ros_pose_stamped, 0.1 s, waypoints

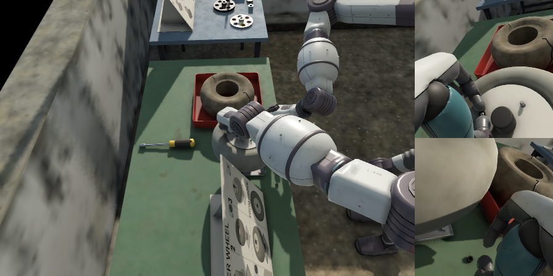R 635 -96 35, 8 11 -99, 77 -63 0, 6, tips 25 39 133, 26 77 135, 9 54 93. L 803 14 171, -12 -9 -99, -66 76 1, 2, tips 25 -42 134, 27 -74 136, 9 -55 87. Base. Camera 836 691 1043, 6 -60 -80, -100 -3 -4
right_pose: {position: {x: 0.6345, y: -0.0957, z: 0.0349}, orientation: {x: -0.902, y: -0.427, z: -0.061, w: 0.030}}
right_gripper: {position: 0.0056}
right_thumb: {thumb_x: 0.0245, thumb_y: 0.0392, thumb_z: 0.1327}
right_index: {index_x: 0.0265, index_y: 0.0766, index_z: 0.1352}
right_middle: {middle_x: 0.0087, middle_y: 0.0539, middle_z: 0.0929}
left_pose: {position: {x: 0.8027, y: 0.0137, z: 0.1706}, orientation: {x: 0.349, y: -0.934, z: 0.020, w: 0.071}}
left_gripper: {position: 0.0021}
left_thumb: {thumb_x: 0.0246, thumb_y: -0.0420, thumb_z: 0.1338}
left_index: {index_x: 0.0268, index_y: -0.0736, index_z: 0.1357}
left_middle: {middle_x: 0.0088, middle_y: -0.0555, middle_z: 0.0870}
base: {forward: 0.0000, left: 0.0000, turn_left: 0.000}

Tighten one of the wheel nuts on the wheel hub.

right_pose: {position: {x: 0.6347, y: -0.0957, z: 0.0352}, orientation: {x: -0.902, y: -0.427, z: -0.061, w: 0.030}}
right_thumb: {thumb_x: 0.0245, thumb_y: 0.0394, thumb_z: 0.1323}
right_index: {index_x: 0.0266, index_y: 0.0759, index_z: 0.1352}
right_middle: {middle_x: 0.0082, middle_y: 0.0540, middle_z: 0.0928}
left_pose: {position: {x: 0.8018, y: 0.0149, z: 0.1725}, orientation: {x: 0.500, y: -0.863, z: 0.035, w: 0.061}}
left_gripper: {position: 0.0024}
left_thumb: {thumb_x: 0.0250, thumb_y: -0.0414, thumb_z: 0.1337}
left_middle: {middle_x: 0.0088, middle_y: -0.0545, middle_z: 0.0921}
base: {forward: -0.0001, left: -0.0004, turn_left: 0.000}
